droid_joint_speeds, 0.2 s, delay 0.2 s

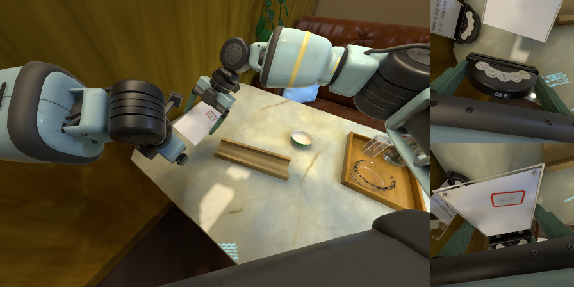R joints 134 26 -98 79 122 -65 -92, 594 -39 150, -4 53 -85, -68 -64 -37, 98. L joints 132 25 -91 119 70 -93 46, 501 65 142, 46 4 -89, -64 -67 -37, 107. Torso joints 293. Base. Head -12 49. Camera 225 -15 451, 65 -13 -75, -20 -98 0

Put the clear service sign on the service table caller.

[0.00, 0.00, 0.00, 0.00, 0.00, 0.00, 0.00, 0.20, 0.00, 0.00, 0.00, 0.00, 0.00, 0.00, 0.00, 0.12, 0.000, 0.000, 0.000, 0.00, 0.00, 0.00]
